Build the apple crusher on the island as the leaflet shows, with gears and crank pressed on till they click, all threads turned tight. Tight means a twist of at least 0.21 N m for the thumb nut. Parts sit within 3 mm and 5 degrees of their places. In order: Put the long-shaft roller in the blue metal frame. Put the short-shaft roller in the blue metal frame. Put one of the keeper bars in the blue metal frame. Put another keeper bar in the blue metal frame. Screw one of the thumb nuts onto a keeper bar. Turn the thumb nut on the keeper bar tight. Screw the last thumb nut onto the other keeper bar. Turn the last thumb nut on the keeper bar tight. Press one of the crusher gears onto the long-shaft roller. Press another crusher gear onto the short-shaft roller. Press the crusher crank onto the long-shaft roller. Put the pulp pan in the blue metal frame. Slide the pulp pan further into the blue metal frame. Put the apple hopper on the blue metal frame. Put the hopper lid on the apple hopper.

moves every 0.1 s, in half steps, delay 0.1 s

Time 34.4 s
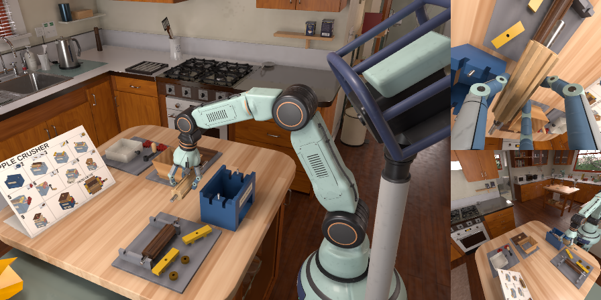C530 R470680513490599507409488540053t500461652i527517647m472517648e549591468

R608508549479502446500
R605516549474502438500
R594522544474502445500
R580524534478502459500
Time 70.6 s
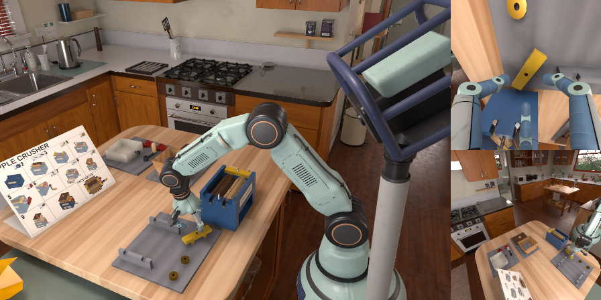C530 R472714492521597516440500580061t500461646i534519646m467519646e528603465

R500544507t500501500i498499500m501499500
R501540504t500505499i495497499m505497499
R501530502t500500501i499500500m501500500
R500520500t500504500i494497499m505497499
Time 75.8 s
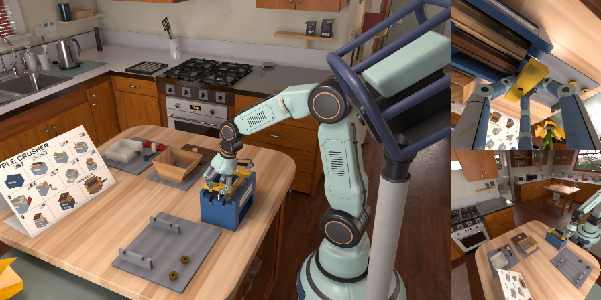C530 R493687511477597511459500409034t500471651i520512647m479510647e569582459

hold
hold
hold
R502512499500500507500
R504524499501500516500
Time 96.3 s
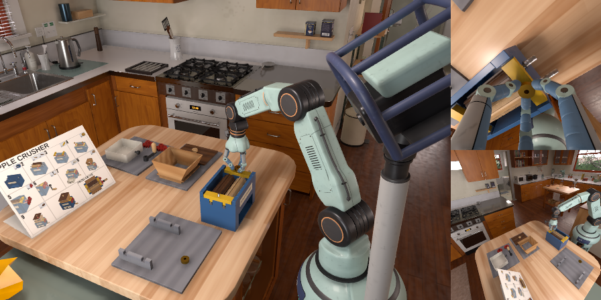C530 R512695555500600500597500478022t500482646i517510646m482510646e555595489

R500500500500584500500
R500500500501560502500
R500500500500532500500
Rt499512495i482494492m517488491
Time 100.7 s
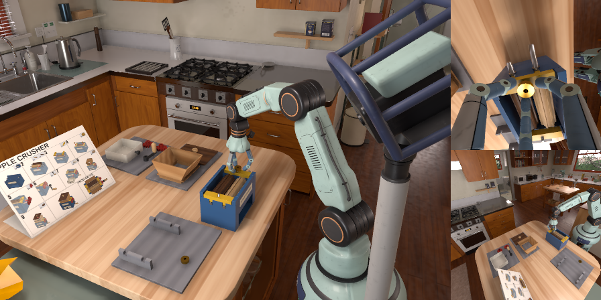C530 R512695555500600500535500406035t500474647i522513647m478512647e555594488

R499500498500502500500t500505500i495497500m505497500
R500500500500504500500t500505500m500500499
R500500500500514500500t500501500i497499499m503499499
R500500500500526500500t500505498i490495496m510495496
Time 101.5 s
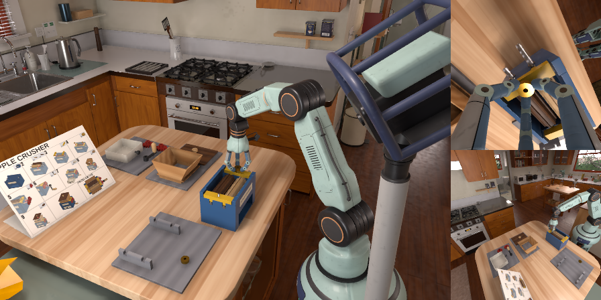C530 R512695555500600501492501400023t500480646i517509647m483509646e555594488

R502500499498606501500
R502500499498610501500
R502500499500610500500
R502500499500608500500
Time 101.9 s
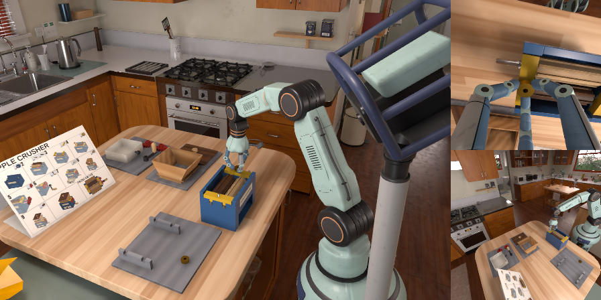C530 R512695555501600500417501444023t500480646i517509647m483509646e555594488

R502500499500610500500
R502500499500610503500
R502500499500608503500
R502500499500608500500
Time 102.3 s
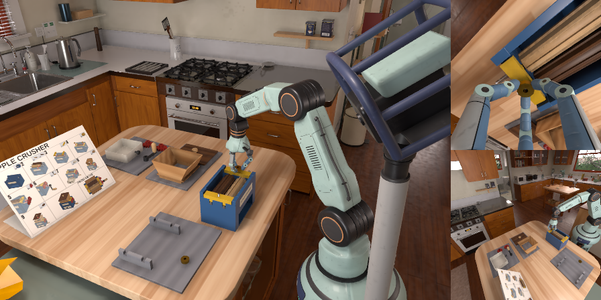C530 R512695555500600501402500522023t500480646i517509647m483509646e555594488

R500500497500608500500
R500500497498610501500
R500500497498610501500
R500500497500608500500m518492491
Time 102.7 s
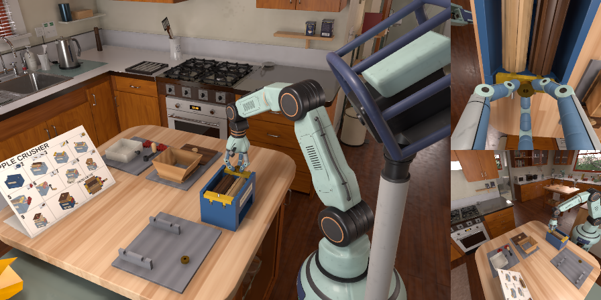C530 R512695555501600500448500586023t500480646i517509647m483509647e555595488

R500500497501608502500
R500500497501608502500
R499500498498608501500
R499500498498610501500
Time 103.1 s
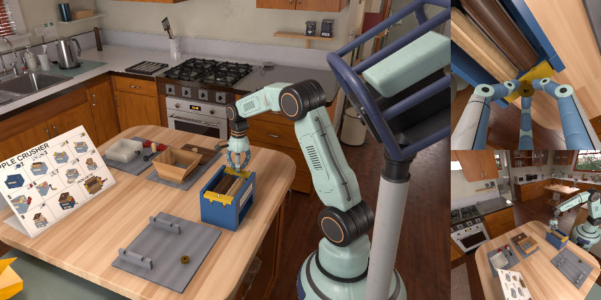C530 R512695555501600500526499597023t500481646i517510647m484510647e555595488

R499500498501608502500
R499500498501608502500
R500500500500608500500
R500500500498608501500
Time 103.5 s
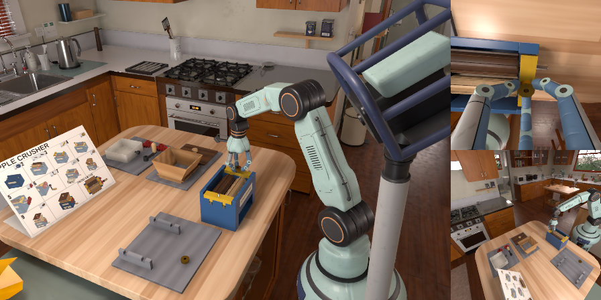C530 R513695555501600501588499548023t500480646i517509647m484510647e555594488

R500500500501608502500
R500500500501608502500
R500500500500610500500
R500500500498606501500i480492490m517490491
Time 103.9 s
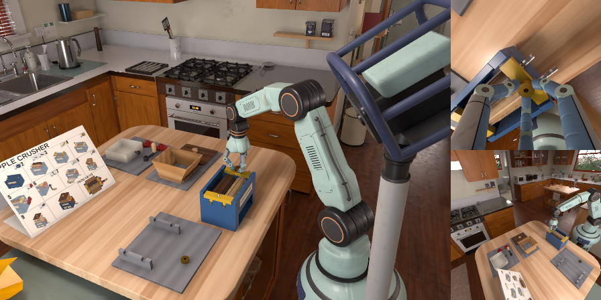C530 R512695555501600501595500470023t500480646i517509647m484510646e555594488

R500500500500586500500
R500500500500562500500
R500500500500534500500
hold
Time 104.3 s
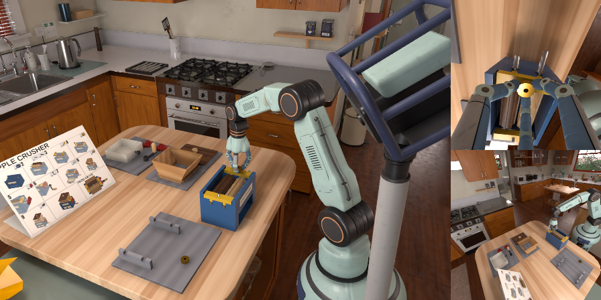C530 R512695555501600500570500429023t500480646i517510647m483509647e555595488

hold
Rt500509496i485494493m513493494
R500500500500498500500t500503499i495498498m505498498
R500500500500496500500t500499500i501500500m499500500
R500500500500488500500t500497500i503502500m497501500
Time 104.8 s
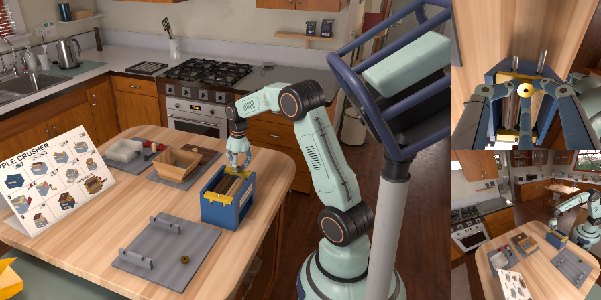C530 R512695555501600500570500429024t500480646i518510647m483510647e555595488

R500500500500462500500t500495500i504502500m496502500
R500500500500432500500t500494500i506504500m495504500
R500500500500406500500t500497500i504502500m496503500
R500500500500390500500m498502500
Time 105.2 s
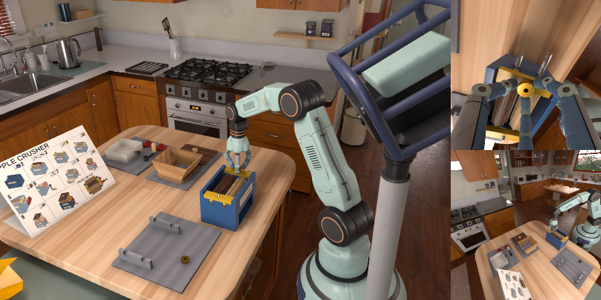C530 R512695555501600500587500451033t500475646i521512647m479512647e555595488

R500500500500382500500i500500499
R500500500500382500500
R500500500502382499500
R501500502502382499500
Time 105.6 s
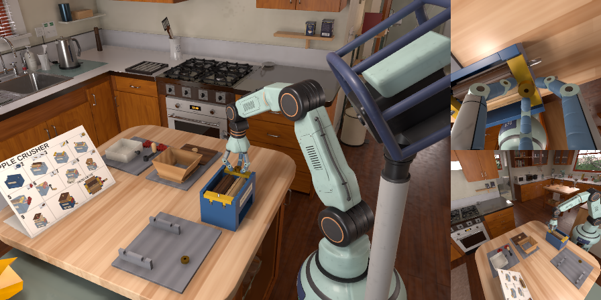C530 R512695555500600500590500543037t500474646i523513646m477513647e555594488

R500500500499380498500
R500500500499380498500
R500500500500382500500
R500500500500382500500
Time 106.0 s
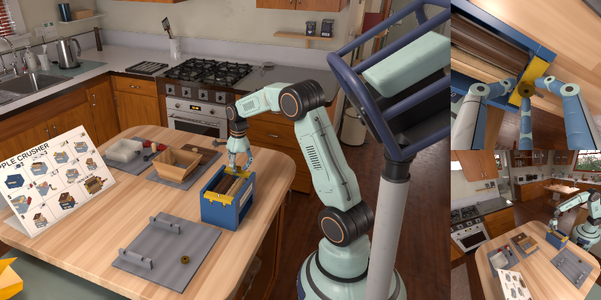C530 R512695555501600500534499594037t500474646i523513646m477513647e555595488

R500500500502382499500
R500500500500382497500
R500500500499380498500
R500500500499380498500
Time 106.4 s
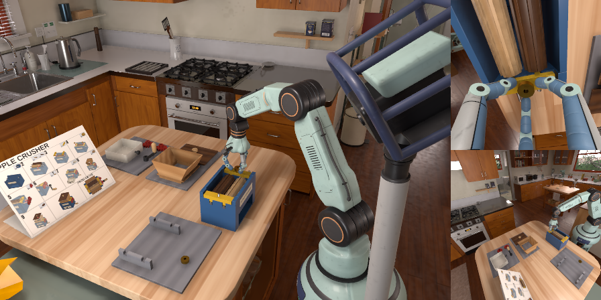C530 R512695555501600501440500580037t500474646i523513646m477513647e555595488

R500500500500382500500
R500500500500380500500
R500500500502380499500
R500500500502382499500
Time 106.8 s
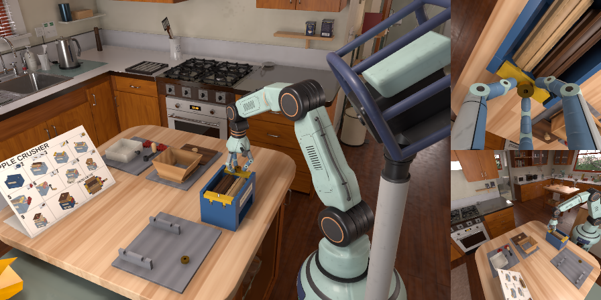C530 R512695555500600500400500504037t500474646i523513646m477513647e555594488

R500500500500380497500
R500500500499380498500
R500500500500382500500
R500500500500384500500
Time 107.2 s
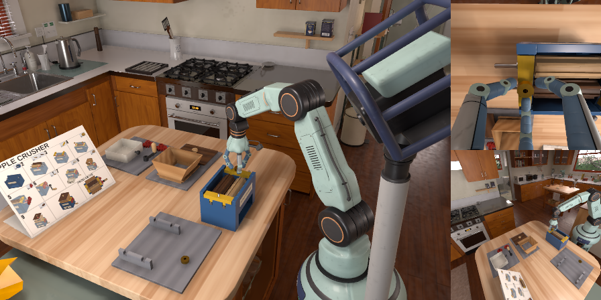C530 R512695555500600500434500425037t500474646i523513646m477513647e555594488

R500500500502380499500
R500500500502386499500
R500500500500406500500
R500500500499432498500
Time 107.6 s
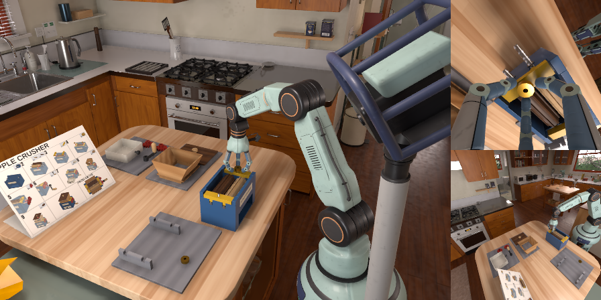C530 R512695555500600501513501401037t500474646i523513646m477513647e555594488

R500500500500464500500
R500500500500488500500
hold
hold
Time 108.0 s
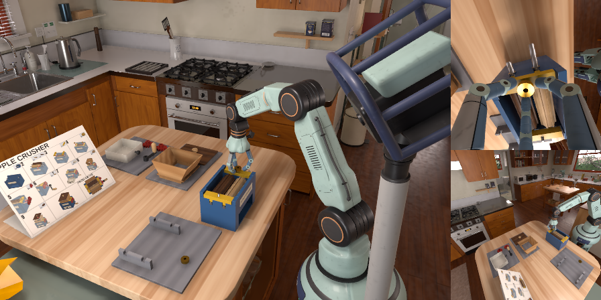C530 R512695555500600500536500407037t500474646i523513646m477513647e555595488

Rt500506500i495498500m505497499
Rt500510500i491495500m505497500
R500500500500502500500t500505500i494497500
R500500500500504500500t500499500i496497500m504497500
R502500499500514500500t500501499i499499499
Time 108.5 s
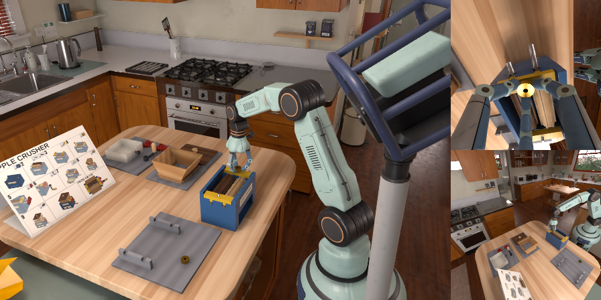C530 R512695555500600500535500406027t500479647i518511647m481511647e555595488

R500500500500526500500t500508498i493495497m506496497
R500500500500548500500t500513495i487493494m511494494
R500500500500570500500
R500500500501590502500m510493494
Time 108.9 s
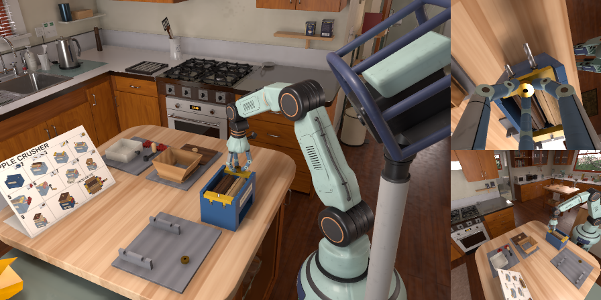C530 R512695555501600500508500400023t500480647i517510647m484511646e555595488

R500500500501602502500t500510496m509492495
R500500500500606500500t500511495i486493493m510491494
R500500500498608501500t500512495i485492492m512490493
R500500500498610501500t500514494i484491491m514489492
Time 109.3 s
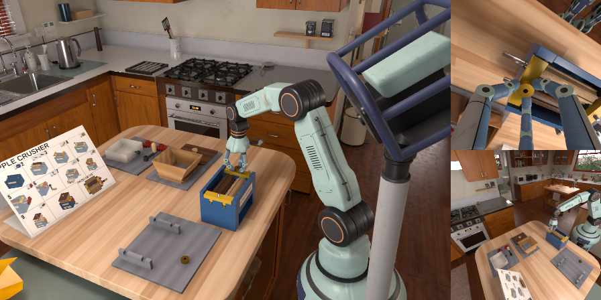C530 R512695555501600501438501422023t500480646i517510646m484511646e555595488

R500500500500610500500
R500500500500608500500
R500500500501608502500
R502500499501610502500
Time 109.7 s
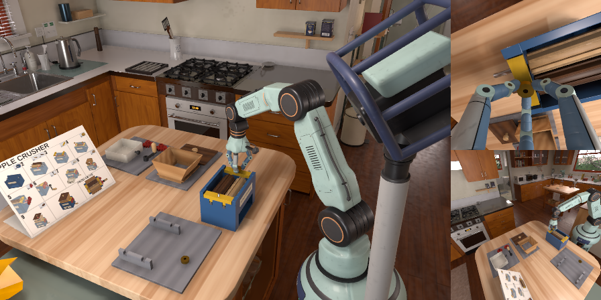C530 R512695555501600500400501491023t500481646i516510646m484511646e555595488

R502500499498608501500
R500500500498608501500
R500500500500606500500
R502500499501606502500
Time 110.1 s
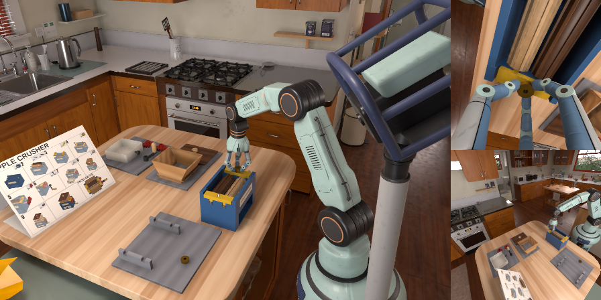C530 R512695555501600500425500566023t500481646i516511646m483511646e555595488

R502500499501610502500t500513494i485490491m514488491
R502500499498610501500
R502500499498608501500
R502500499501608502500
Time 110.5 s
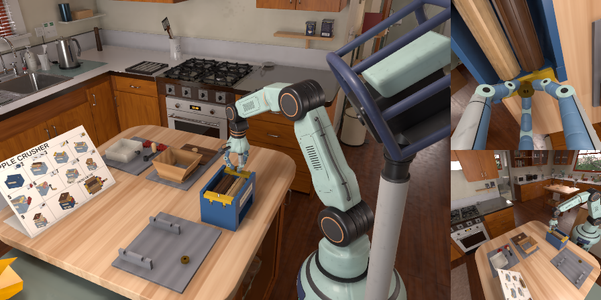C530 R512695555501600500486500599023t500481646i517511646m484511646e555595488

R502500499501610502500
R502500499500608500500
R502500499500608500500
R502500499500608500500i484490491m512487492
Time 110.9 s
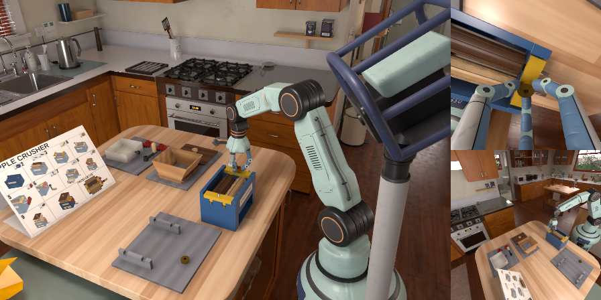C530 R512695555500600501562499579023t500481646i517510646m484511646e555595488

R502500499498608501500
R502500499498608501500
R500500497500608500500
R499500498500608500500
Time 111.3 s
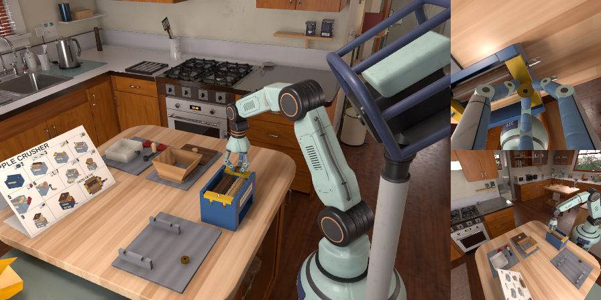C530 R513696555500600500600500500023t500480646i517510646m484510646e555595488

R499500498500606500500
R499500498500586500500
R500500500500562500500
R500500500500534500500
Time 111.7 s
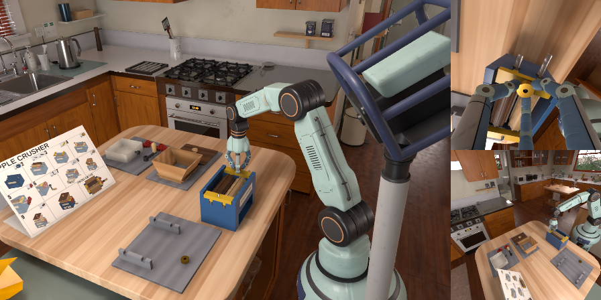C530 R512696555500600500580500440023t500480646i517510646m484510646e555595488

Rt500512495i487492494m510489494
Rt500510496i489493495m508491495
hold
Rt500508497i492495496m506493496
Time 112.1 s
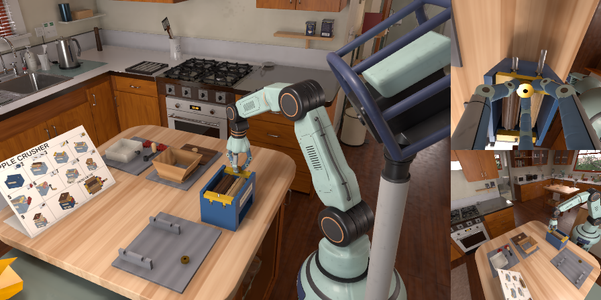C530 R513696555500600500570500429023t500480647i517510646m483510646e555595488

Rt500503499i497498499m502497499
R499500498500498500500t500499500i501500500m499500500
R499500498500496500500t500497500i503502500m498501500
R500500500500488500500t500495500i504502500m496502500
R500500500500462500500t500494500i505503500m495503500
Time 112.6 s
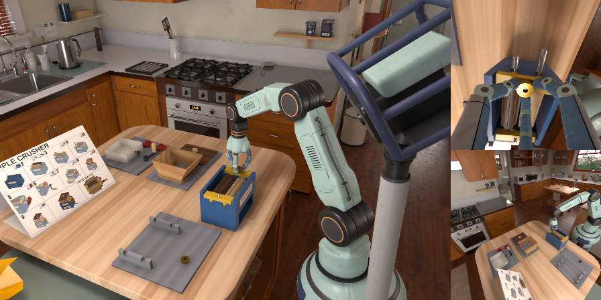C530 R512695555500600500573500432029t500477647i520512647m481511646e555595488

R500500500500432500500t500496500i503502500m496502500
R500500500502406499500
R500500500502390499500
R500500500500384500500
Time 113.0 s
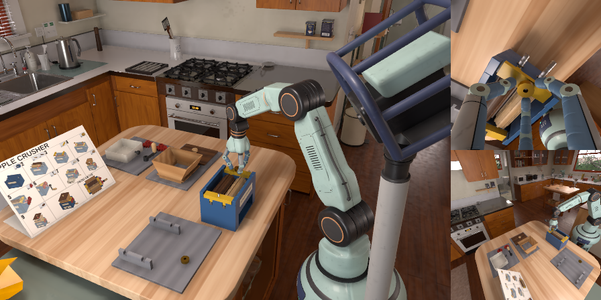C530 R512695555500600501600500490037t500473647i523513647m477513646e555594488

R500500500499384498500t500501500
R500500500499382498500
R500500500500380500500
R500500500500382500500
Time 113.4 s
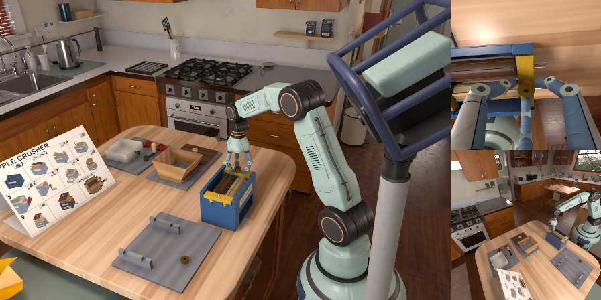C530 R512695555501600500579500562037t500474647i523513647m477513646e555595488

R500500500502380499500
R500500500502382499500
R500500500499380498500
R500500500499382498500
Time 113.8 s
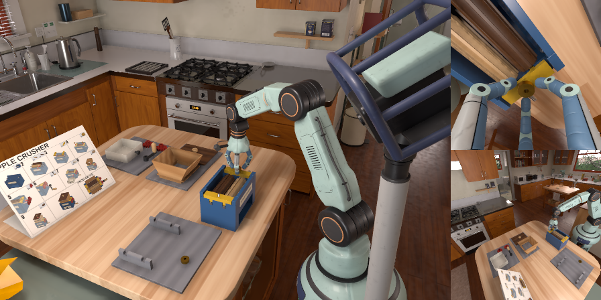C530 R512695555500600501501499600036t500474647i523513647m477513646e555594488

R500500500500382500500
R500500500500380500500
R500500500502380499500
R500500500500382497500
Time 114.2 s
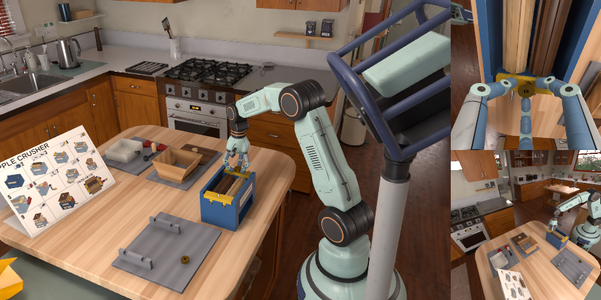C530 R512695555500600500424500564036t500474647i523513647m477513646e555594488

R500500500500382497500
R500500500499382498500
R500500500500380500500
R500500500500382500500
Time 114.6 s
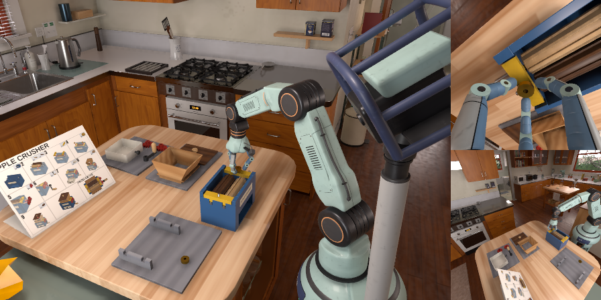C530 R512695555501600500402501482036t500474647i523513647m477513646e555595488

R500500500502382499500
R500500500500380497500
R500500500499382498500
R500500500500380500500
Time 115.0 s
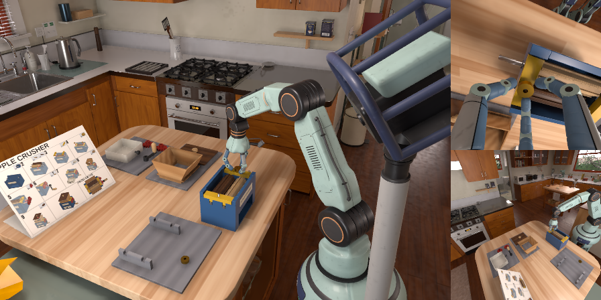C530 R512695555501600500451501413036t500474647i523513647m477513646e555594488

R500500500500384500500
R500500500502406499500
R500500500502432499500
R500500500500464500500
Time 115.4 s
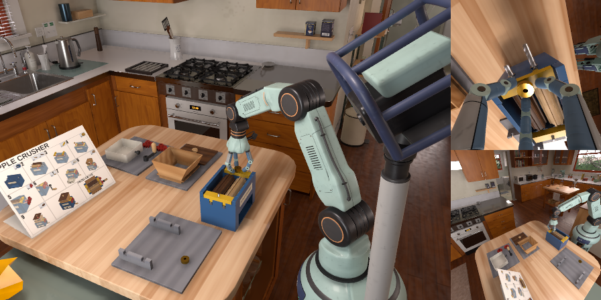C530 R512695555500600501525501403036t500474647i523513647m477513646e555595488

hold
hold
hold
Rt500506500i496497500m509495500
hold
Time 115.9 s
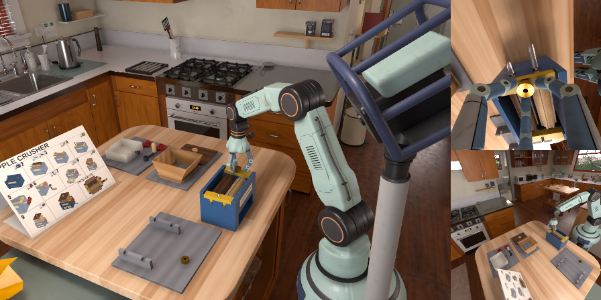C530 R512695555500600501535500406034t500475647i522513647m478512646e555595488

R501500502500502500500t500506500i496497500m504498500
R501500502500504500500t500501500i496497500
R502500499500512500500t500500499i496498500
R502500499500526500500t500504498i498499499m504497498
